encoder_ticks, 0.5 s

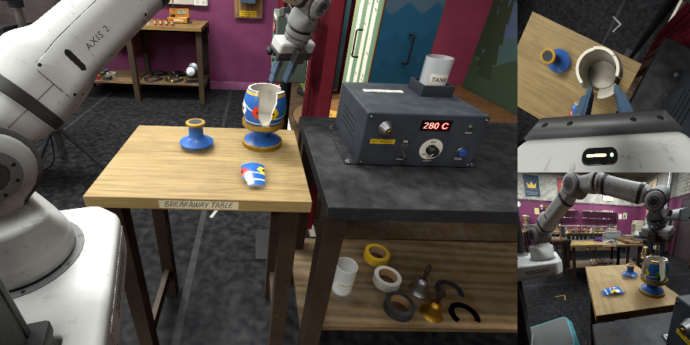R joints 59 48 60 26 71 -83, 502 -549 226, 38 16 -91, 28 -96 -5, 38. Torso joints 544. Camera -360 -228 465, 82 -26 -52, -28 -96 4
2715,2592,2729,2341,2851,1109,38,544

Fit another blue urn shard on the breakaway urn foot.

2642,2577,2731,2096,2816,1638,26,544
